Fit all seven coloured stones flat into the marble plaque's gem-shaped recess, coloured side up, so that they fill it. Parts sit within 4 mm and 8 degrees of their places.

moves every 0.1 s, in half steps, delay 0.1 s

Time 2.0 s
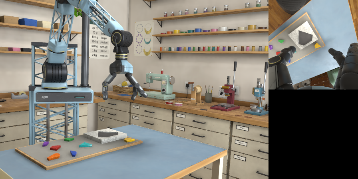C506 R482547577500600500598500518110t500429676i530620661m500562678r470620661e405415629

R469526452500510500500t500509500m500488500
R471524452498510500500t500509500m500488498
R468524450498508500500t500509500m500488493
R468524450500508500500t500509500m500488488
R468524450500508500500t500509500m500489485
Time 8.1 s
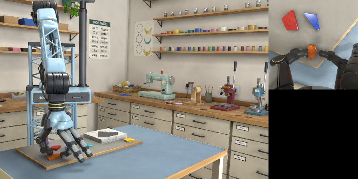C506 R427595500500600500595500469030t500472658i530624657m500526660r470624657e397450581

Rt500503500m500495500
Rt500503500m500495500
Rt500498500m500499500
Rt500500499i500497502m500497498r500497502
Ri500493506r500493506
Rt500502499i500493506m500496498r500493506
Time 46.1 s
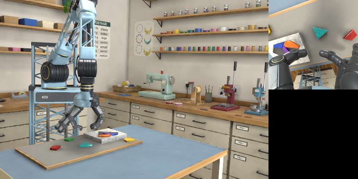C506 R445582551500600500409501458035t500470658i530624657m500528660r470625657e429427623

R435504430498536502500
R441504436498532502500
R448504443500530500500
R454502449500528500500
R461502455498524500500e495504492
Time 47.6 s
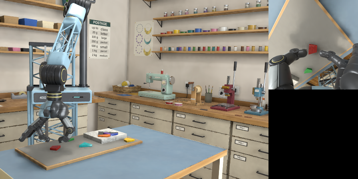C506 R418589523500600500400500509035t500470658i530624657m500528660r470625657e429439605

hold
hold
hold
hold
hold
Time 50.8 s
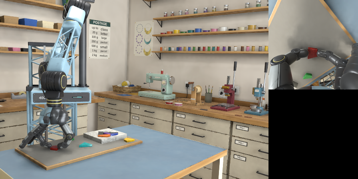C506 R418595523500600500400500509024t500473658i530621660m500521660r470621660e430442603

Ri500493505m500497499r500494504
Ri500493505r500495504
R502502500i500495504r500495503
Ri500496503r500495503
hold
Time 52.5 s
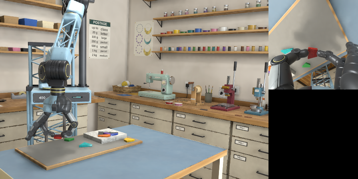C506 R422583527500600500401500486024t500474658i530610668m500521660r470610668e427435610

R549498545500424500500
R551502549502420500500
R553502546502420500500
R553502546500420500500
R553502546500420500500
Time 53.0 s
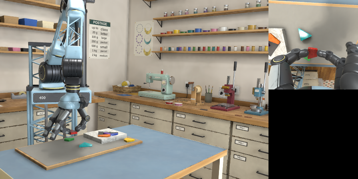C506 R435582540500600500435500424024t500474658i530610668m500521660r470610668e423429616

R553502546502422500500
R553504546502422500500
R553504544500420500500
R551504545500420500500
R551504545502420500500
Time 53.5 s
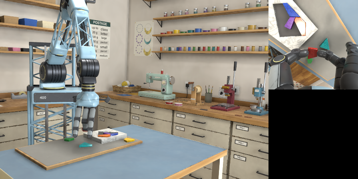C506 R449582553500600499506499400024t500474658i530610668m500521660r470610668e420425619

R551504543502420500500
R549504543502420500500
R547506541502420500500
R547506541502420500500
R547504539502422498500
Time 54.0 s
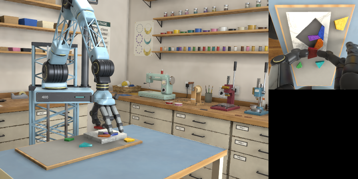C506 R463582566500600500573500432024t500474658i530610668m500521660r470610668e417424618

R549502543500424498500
R549504543500430500500
R543504537500440500500
R534506530500452500500
R523516518500466500500
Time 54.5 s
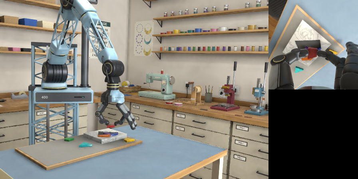C506 R475582577500600500599500490024t500474658i530610668m500521660r470610668e417425618

R515528509502478500500
R508530503502490500500
R504522502
R502516500
R502512496
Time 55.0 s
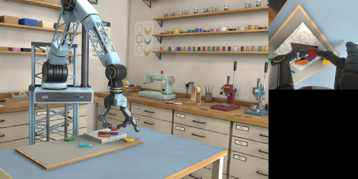C506 R477587580500600500600500504024t500474658i530610668m500521660r470610668e419428615

R502506496500500500500
hold
R502504500
hold
hold
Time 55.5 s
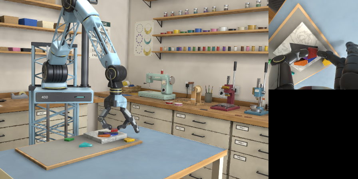C506 R477588579500600500600500504024t500474658i530610668m500521660r470610668e420428614

R500502498
hold
R502502498
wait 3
R502504496
hold
hold
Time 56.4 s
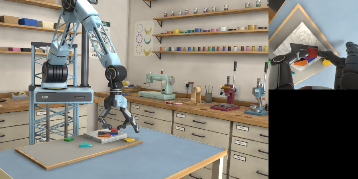C506 R477588579500600500600500504024t500474658i530610668m500521660r470610668e420428614

hold
R500504498500498500500
hold
R502508498
R502510498
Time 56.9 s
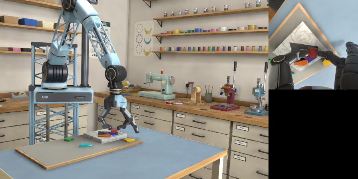C506 R477588579500600500600500505024t500474658i530610668m500521660r470610668e420428614

R502510498
R502510498
R502510498
R502510498
R502510500
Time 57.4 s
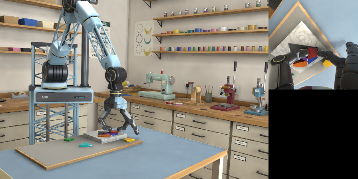C506 R477590579500600500600500505024t500474658i530610668m500521660r470610668e421429613

R502510500
R504508500
R504506500i500499501m500498500r500499501
Rt500501500i500499500m500499500r500499500
R502504498t500499500i500500499m500501500r500500499
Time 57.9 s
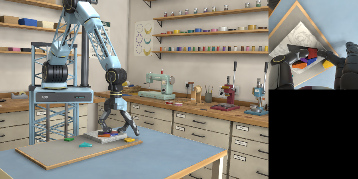C506 R477591579500600500600500505024t500474658i530610668m500521660r470610668e422430613

Ri500501499r500501499
Rt500498500
Rt500497500i500506497m500504500r500506497
Rt500498500i500508494m500504500r500508495
Rt500499500i500510492r500510493
Ri500509493r500508493
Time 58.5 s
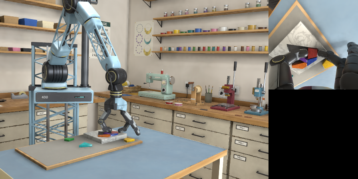C506 R477592579500600500600500505029t500472658i530615665m500524660r470615665e422430613

Rr500506495
Ri500504497r500504496
hold
hold
R502498498
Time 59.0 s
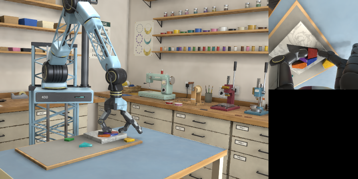C506 R477592579500600500600500505031t500471658i530624657m500526660r470624657e422430613

R502492498r500501500
R502486498
R502480498500498500500t500499500m500502500
R509472489500490500500t500495500m500505500
R519468481500478500500m500505500
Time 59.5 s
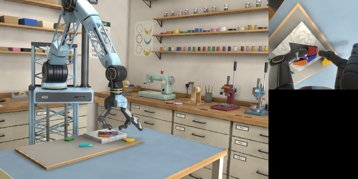C506 R478587579500600500600500506032t500471658i530624657m500527660r470625657e420428614

R528478470500464502500
R538490463500454502500
R543498457500446500500
R545502455500442500500
R541508457500448500500
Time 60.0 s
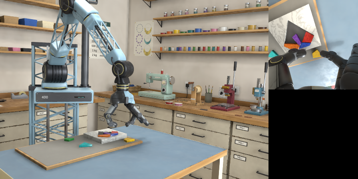C506 R487582571500600500589500545041t500467658i530624657m500531660r470625657e418431609

R536516465500458500500
R524526476500470498500
R517534483500482498500
R507534491498492500500
R506526496498496500500
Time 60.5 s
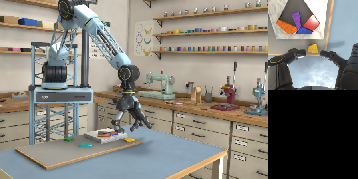C506 R493588564500600501571500570041t500467658i530624657m500531660r470625657e420440599

R502516500
hold
R500506498
hold
hold
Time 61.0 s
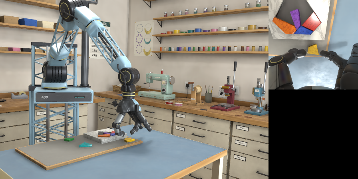C506 R493590564500600500571500571041t500467658i530624657m500531660r470625657e421442598

hold
R502514498
R502524498
R504526498
R502522498
R502516498
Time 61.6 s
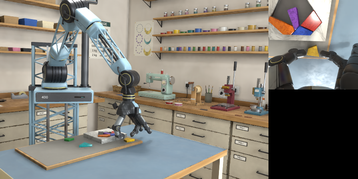C506 R493593564500600500571500571041t500467658i530624657m500531660r470625657e423443597

R502510498
hold
Rt500504500m500498500
Rt500508500m500495500
Rt500507500m500495500
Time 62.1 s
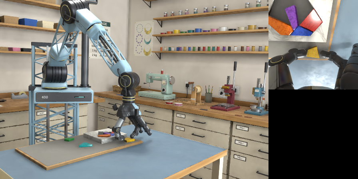C506 R493595564500600500571500571039t500468658i530624657m500530660r470625657e423444596

Rm500495500
Rm500495500
Rt500498499m500499499
Rt500499499i500496504m500497498r500497502
Ri500493505r500495504
Rt500501499i500493506m500496499r500495505
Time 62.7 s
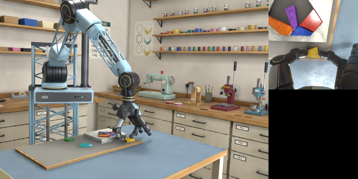C506 R493595564500600500571500571030t500471658i530623659m500525660r470623659e423444596

Ri500494505r500492506
Ri500493505r500492506
Rt500502499i500495503r500493505
R502498498i500497502r500495504
R502488498i500497502r500496503
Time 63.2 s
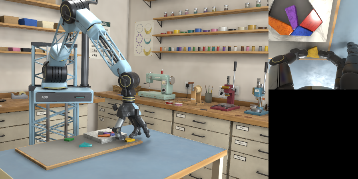C506 R493595564500600500571500571030t500471658i530612667m500525660r470613666e423444596

R502476500
R498468500
R484466505500494500500
R469464512500488500500
R451470521502482500500
